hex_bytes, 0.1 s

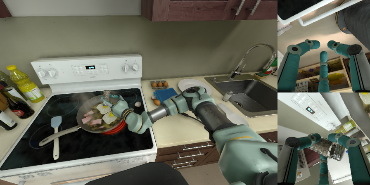R -171 430 454, -71 0 71, -66 34 -67, 34, tips 0 -16 146, 15 11 147, -35 21 149. L -438 362 78, 0 100 0, 96 0 27, 20, tips 0 18 147, 15 -9 147, -15 -9 147. Base. Head -15 40. Camera 649, 0 64 76, 100 0 0

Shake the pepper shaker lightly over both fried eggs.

81A8158048027FD6A5DD6800800800800800800800800800800800800800800800DD2800800800800800800800800800800800800800800
